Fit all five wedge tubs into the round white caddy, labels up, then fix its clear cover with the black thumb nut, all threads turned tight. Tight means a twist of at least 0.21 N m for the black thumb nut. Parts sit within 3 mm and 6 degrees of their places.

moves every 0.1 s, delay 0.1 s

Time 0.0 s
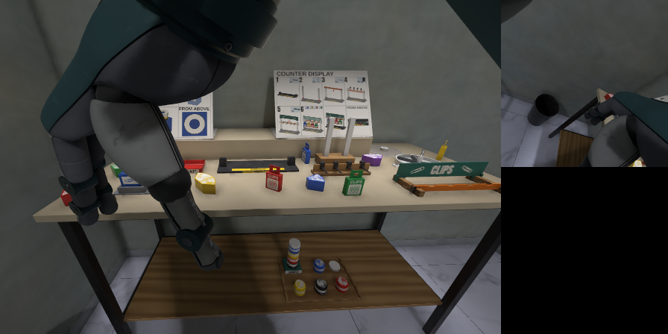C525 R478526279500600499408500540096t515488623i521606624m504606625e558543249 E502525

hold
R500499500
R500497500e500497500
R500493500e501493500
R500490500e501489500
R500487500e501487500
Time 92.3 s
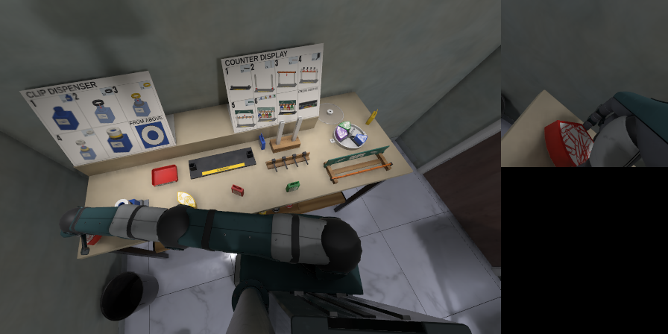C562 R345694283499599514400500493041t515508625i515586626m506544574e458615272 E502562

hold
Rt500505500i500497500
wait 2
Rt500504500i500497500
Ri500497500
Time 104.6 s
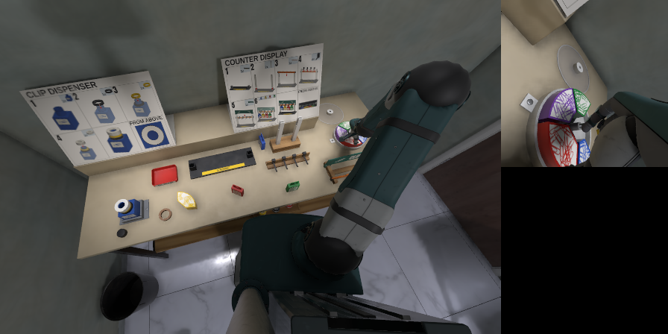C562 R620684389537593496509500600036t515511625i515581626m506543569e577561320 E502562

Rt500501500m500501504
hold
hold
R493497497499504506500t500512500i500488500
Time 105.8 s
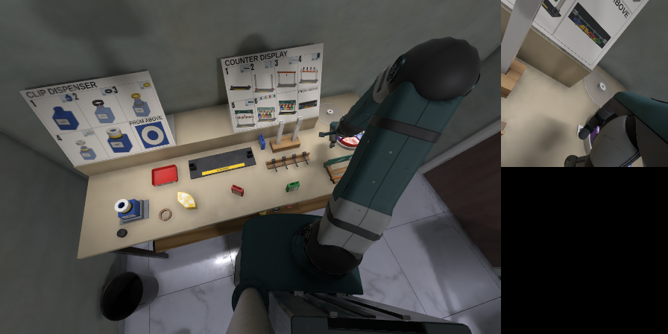C562 R586678376510599486518512598014t515525624i515565624m507544573e563548313 E502562

R443498481496496505500
R442498482496495505500
R441498481496494505500
R441499481496493504500
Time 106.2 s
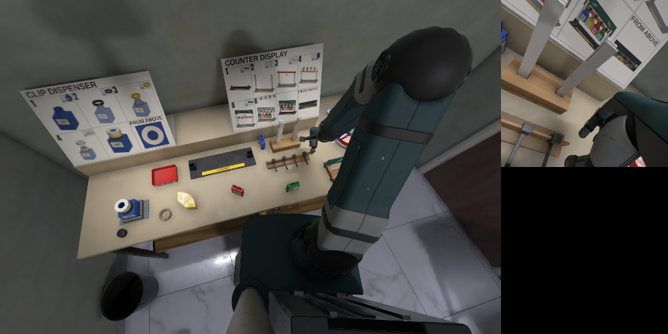C562 R562677367504598481511519598017t515524624i515569626m507543574e553543309 E502562

R441499481496492504500
R441500481495492504500
R440500481495491503500
R439500481496490503500
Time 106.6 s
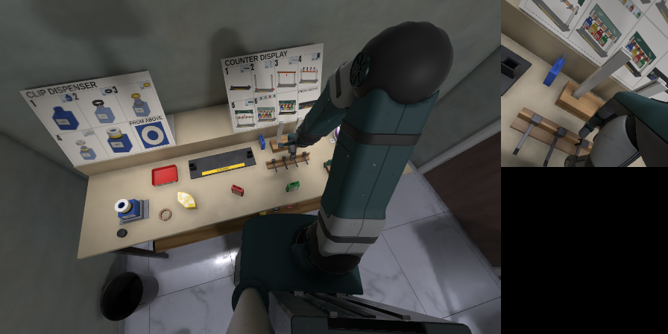C562 R538677359501597475498525597017t515524624i515569626m507543574e543540305 E502562

R439499481496490503500
R439500480495489502500
R439500480495489502500
R438501480495489501500
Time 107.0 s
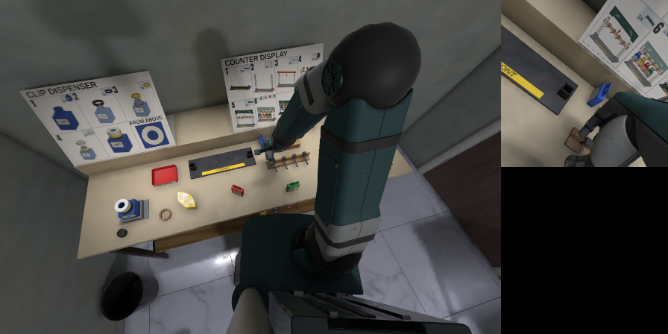C562 R514677350503595469482531593017t515524624i515569626m507543574e533539303 E502562

R438501479495489501500
R438501479495490501500
R438501479495490500500
R438502479495491500500
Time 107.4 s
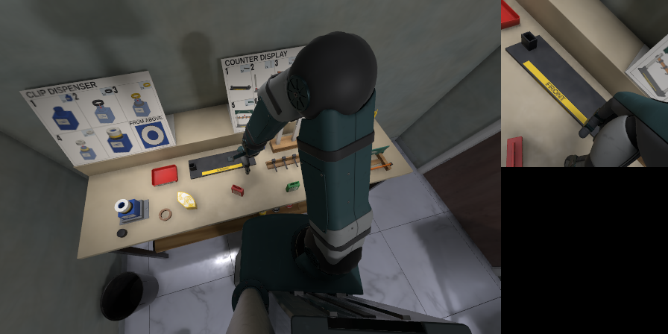C562 R490677342507592463468538587017t515524624i515569626m507543574e522540301 E502562

R439502479495492499500
R440503478495493499500
R440503478495494498500
R440504479495496498500
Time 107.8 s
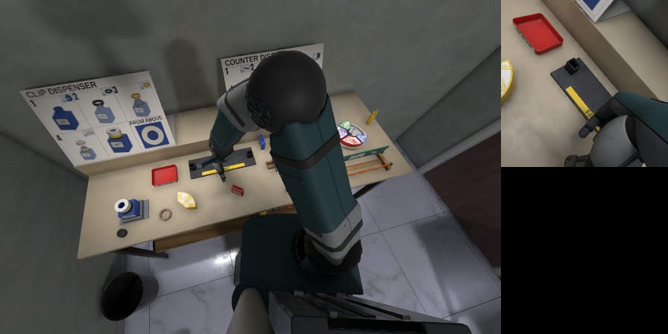C562 R466678333514589457460545580017t515524624i515569626m507543574e509544299 E502562

R440505479495498497500
R441508479494501496500
R445510481494504494500
R459511486495507494500
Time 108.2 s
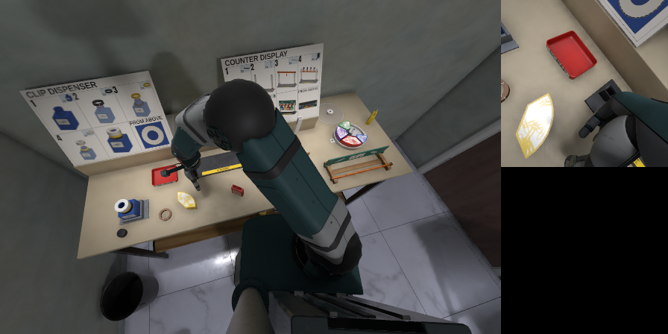C562 R441681325520584450462554575017t515524624i515569626m507543574e494553298 E502562

R476510492496509495500
R490506497498506497500
hold
hold
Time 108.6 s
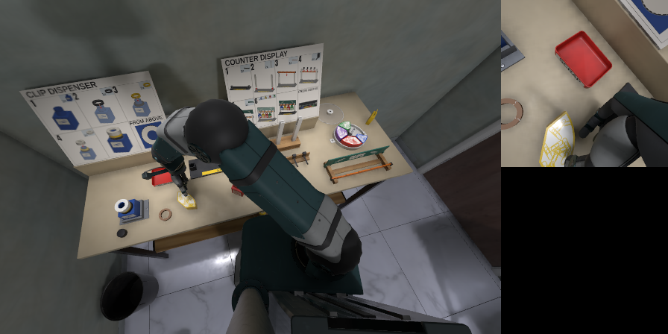C562 R432684321521580443473560575017t515524624i515569626m507543574e485561298 E502562

R501500500
R501501500500501500500
R500507501500502500500
R500514501500503500500
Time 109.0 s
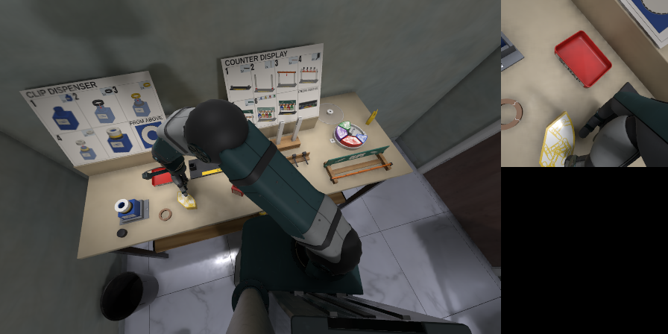C562 R432684321520580443473560575017t515524624i515569626m507543574e485561298 E502562

R500518501
R500519501
R501517500
R501513500
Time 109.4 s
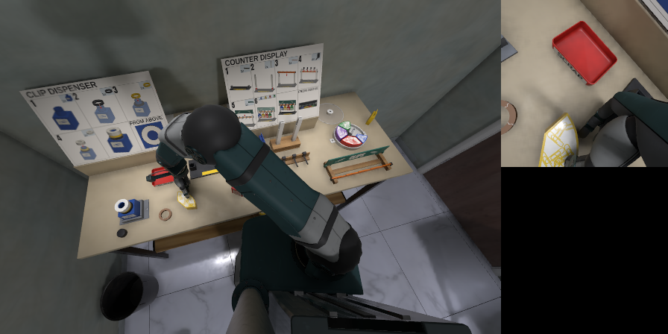C562 R432692322519580443475560576017t515524624i515569626m507543574e483566300 E502562

R498507499500493501500
R496502498500485500500
R495502496500478500500
R494502495500473500500
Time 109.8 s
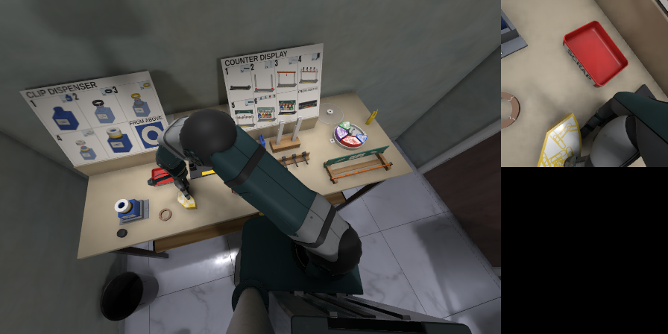C562 R431694322527580446464560571018t515523624i515569626m507543574e481568301 E502562

R494501494500470500500t500502500
R495501494500470500500t500503500
R495501493500470501500t500504500
R496501492500470501500
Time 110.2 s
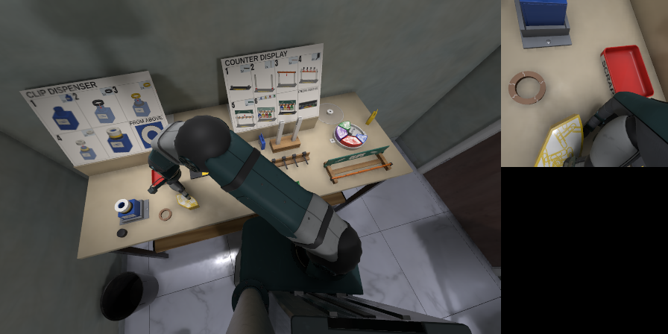C562 R429694320547580462438560550020t515522625i515570626m507543574e478571299 E502562

R497501492500470500500t500505499i500499499
R497501492500470500500t499506499
R498501492500470500500
R499501492500470500500t500505499
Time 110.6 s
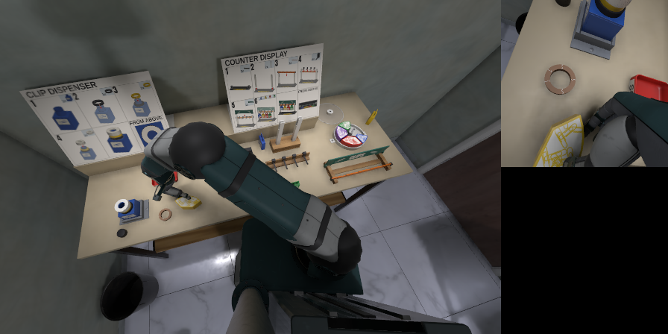C562 R428694318559580486422560518019t516522625i515570625m507543574e476572296 E502562

R500501492500470500500t500507499i500496500m500500499
R501501492500471500500t501508498i501494499m500500497
R502501493500476500500
R502501495500482500500t500508499m500500497
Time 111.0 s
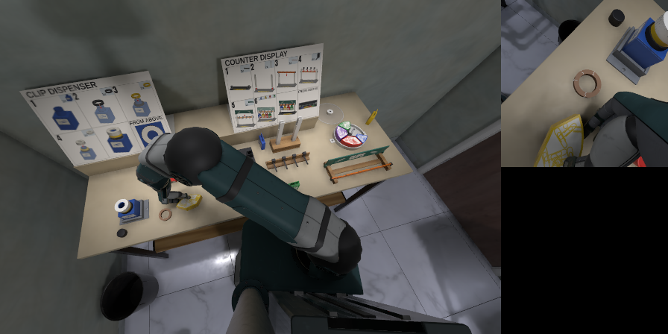C562 R428694316559580511422560485018t516523624i515568625m507543573e475571293 E502562

R501501497500490500500m500500497
Rm500500497
Rm500500497
Rm500500497
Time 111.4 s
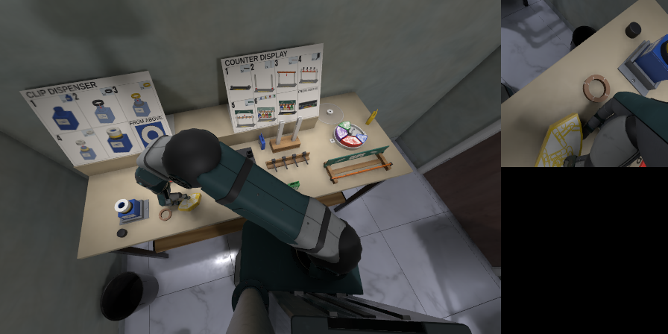C562 R428694315557580519424560475016t516523625i516566624m507543569e475571292 E502562

R501501500500501500500t500505499i500498500m500500498
R500497501500505500500t500502500i500499500m500500501
R500491502500508500500t500499500i500501500
R500487502t500496500i500504500
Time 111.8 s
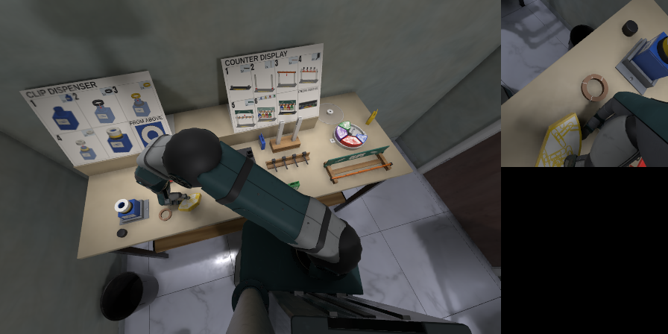C562 R428693315558580516423560479014t516525624i516565625m507543567e475570292 E502562

R501484501500503501500t500487500i500513501m500500502
R502479500502506504500t500484500i500517501m500500502
R504476500503513508500i500515501m500500505
R507481500504522514500
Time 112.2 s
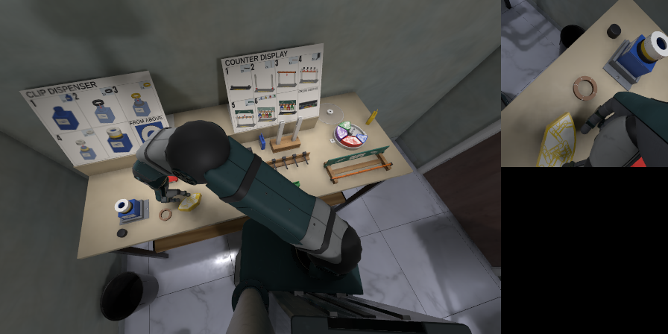C562 R429686315556582512419557487034t516512625i516580626m507543570e479565291 E502562

R509489501504530520500
R511496501503533523500
R512499500501533525500t499500500
R512501500499532526500
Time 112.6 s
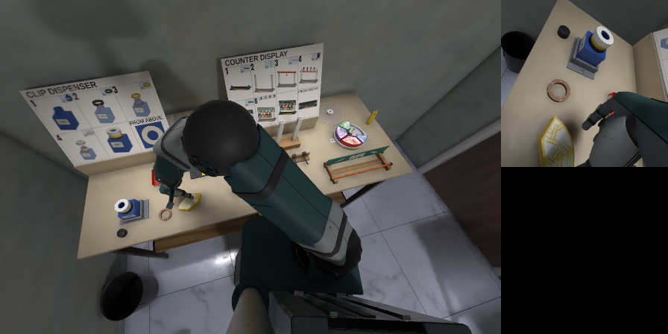C562 R431682315531595497409531529042t516507624i516585626m507543574e488553289 E502562

R512502500498530527500
R510503500497523522500
R507502500498514514500
R503501500499507507500
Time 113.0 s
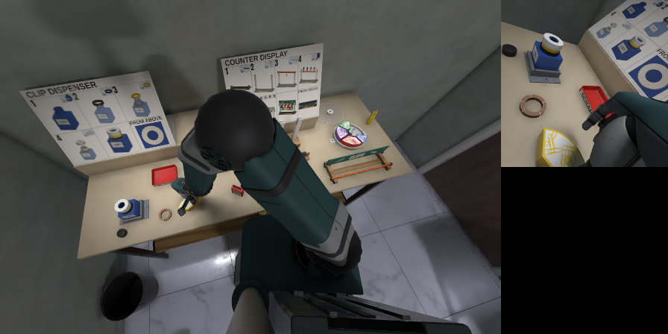C562 R435683314494599488422503562041t515508624i516585626m507543574e493549289 E502562

hold
hold
hold
R500506500500500500500
R501511500
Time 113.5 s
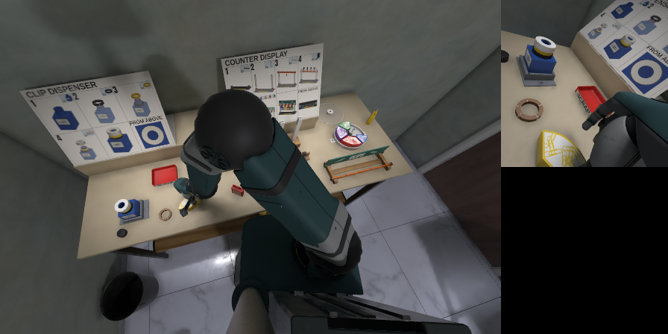C562 R435683314489599488424500565041t515508624i516585626m507543574e493550289 E502562

R501514500
R500515500
R500515500
R500514500
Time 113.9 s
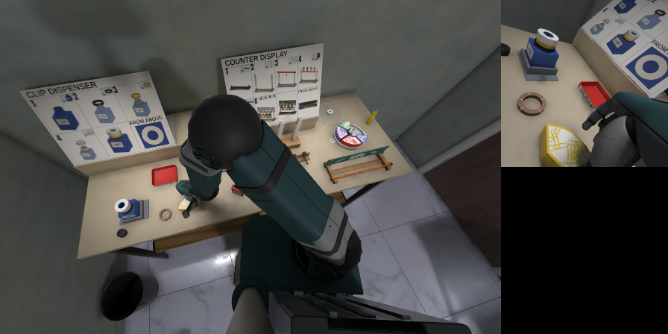C562 R435689314489599488424500565041t515508624i516585626m507543574e489554291 E502562

R500511500
R501508500
R501504500
hold
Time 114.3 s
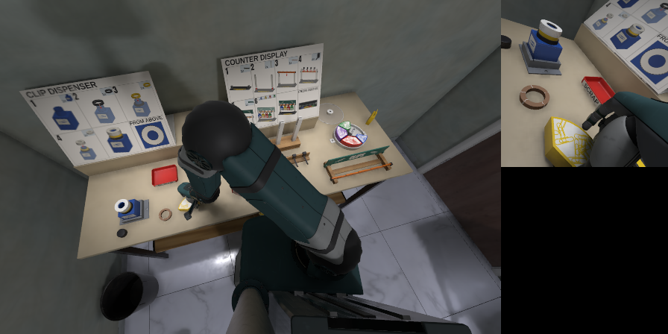C562 R435694314489599488424500565041t515508624i516585626m507543574e486557293 E502562

R500500500
hold
Rt500504500i499497500
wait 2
Rt500504500i500497500
Ri500496500
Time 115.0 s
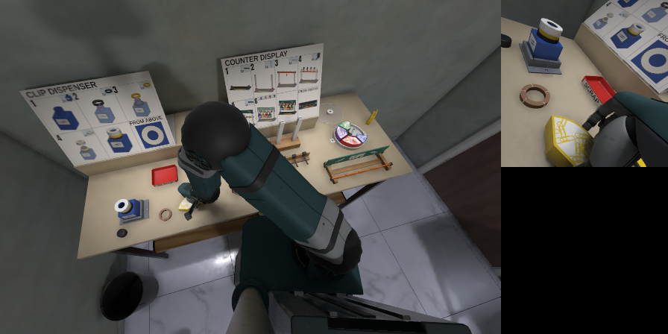C562 R435694314489599488424500565037t515511624i515583626m507543574e486558293 E502562

Rt500503500
Rt500503500i500495500
Rt500504500i500494500
Ri500494500
Rt501503500i501496499
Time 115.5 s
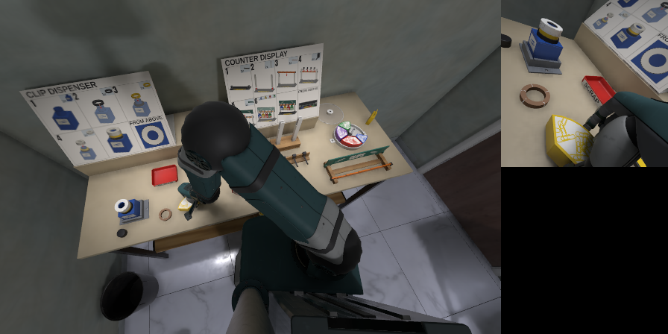C562 R435694314489599488424500565031t514514625i515577626m507543574e486558293 E502562

Rt501507499i501493498m500500498
Rt501511499i501490498m500500497
Rm500500497
Rt501512499i501489499m500500497
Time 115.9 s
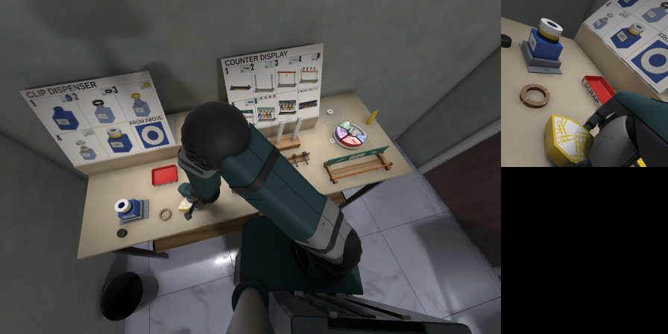C562 R435694314489599488424500565029t515515625i515576625m507543571e486558293 E502562

Rm500500497
Rm500500497
hold
R500499500m500500497
R500494500
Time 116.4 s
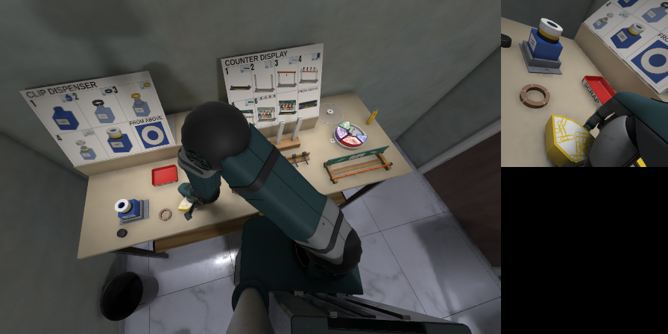C562 R435694314489599488424500565029t515515625i515576626m507544567e486558293 E502562

R502486501499501500500
R512473505498503498500m500501497
R523463511497505495500
R534463517496508493500
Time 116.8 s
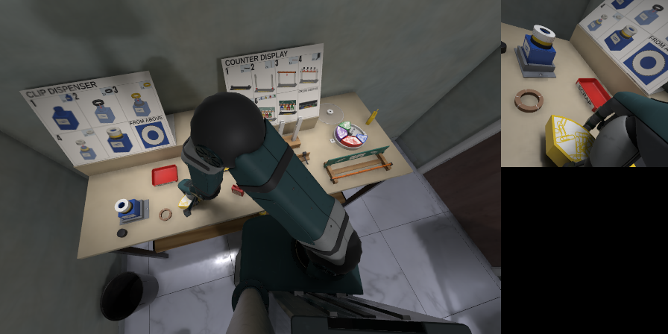C562 R439686316491599486426503567029t515515625i515576626m507544564e491552292 E502562

R543468522494510491500
R548474525493512490500
R551478526493514490500
R553481527492515491500
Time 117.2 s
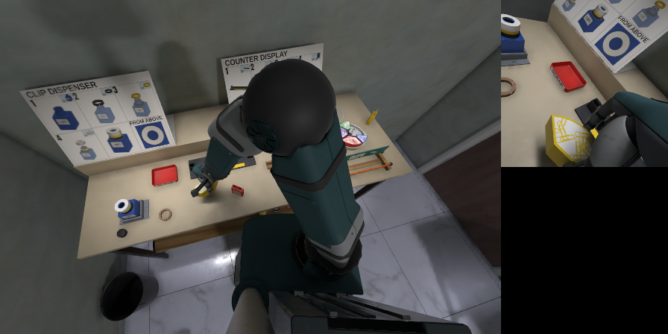C562 R457673324500598479439517577030t515515625i515576626m507545563e508540289 E502562

R554484528492516491500
R556486529492516492500
R557488530492517493500
R558489530492517494500
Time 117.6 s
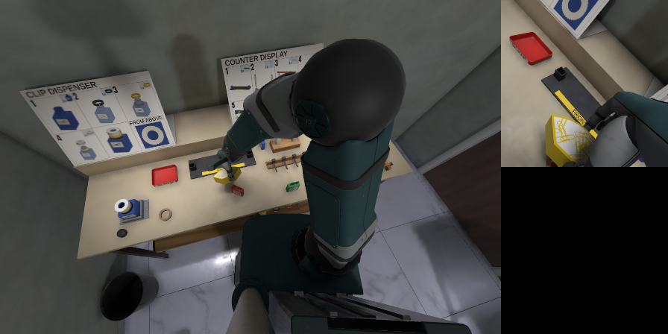C562 R479666334504594467462532586030t515515625i515576626m507545563e521535288 E502562

R558490529493518495500
R559491529493518496500
R560492529494518497500
R560493529495518498500
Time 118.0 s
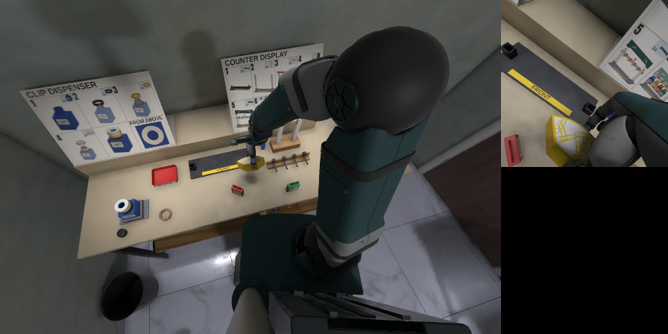C562 R502662345500590456488544589030t515515625i515576626m507545563e530534291 E502562

R560494527495518498500
R560494527496518499500
R560495527498517500500
R560496526500516500500
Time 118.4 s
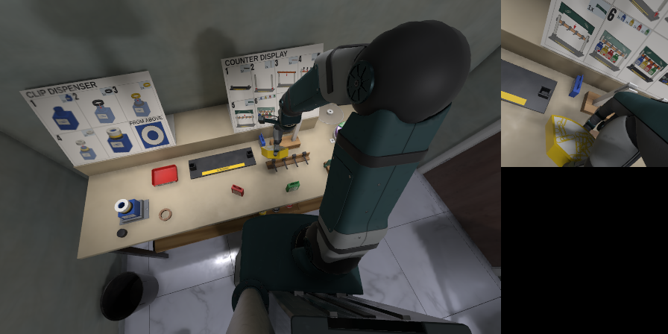C562 R525659357488587452513549586030t515515625i515576626m507545563e537535295 E502562

R560497526501515500500
R559498525501515500500
R559499525503514500500
R559499525504513499500
